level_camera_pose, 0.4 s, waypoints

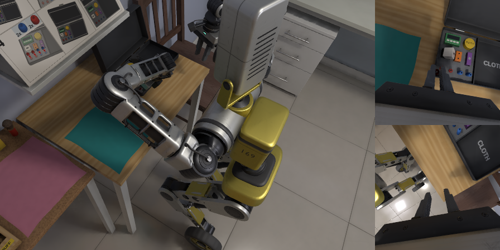R 132 807 875, -15 98 -12, -63 0 77, 32. L -106 878 760, -46 85 26, 50 1 87, 11. Base. Camera 939, 8 83 55, 100 -9 0
R533702469485598488437500577032 L473720440454585526550501587011 B500500500

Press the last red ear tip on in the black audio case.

L481722448454585527550500587006
